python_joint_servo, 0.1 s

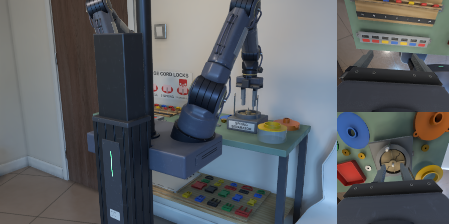R joints -16 28 -12 101 -18 54 19, 459 -195 118, 0 0 -100, -5 -100 0, 40. L joints 11 0 -16 105 -19 66 -20, 332 415 197, 0 0 -100, 0 -100 0, 110. Torso joints 478. Base. Camera -914 -741 442, 78 57 -24, 58 -81 -2
right.servo_j([-0.271, 0.489, -0.210, 1.768, -0.309, 0.945, 0.325])
right.gripper.move(0.040)
left.servo_j([0.190, 0.006, -0.274, 1.839, -0.339, 1.157, -0.348])
left.gripper.move(0.110)
torso.move(0.478)
base.move(0.000, 0.000, 0.000)

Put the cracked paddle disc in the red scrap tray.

right.servo_j([-0.244, 0.533, -0.204, 1.792, -0.319, 0.875, 0.278])
